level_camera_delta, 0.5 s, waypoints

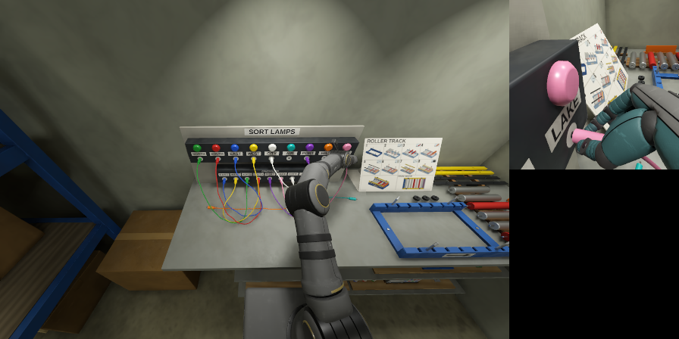R 432 512 653, 5 66 75, 100 1 -7, 1, tips 12 31 103, 13 51 105, 6 38 52. Base. Head 0 42. Camera 741, 0 66 75, 100 0 0

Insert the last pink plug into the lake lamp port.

R497500510502498500499t507529484i507468482m500500501 B500500500
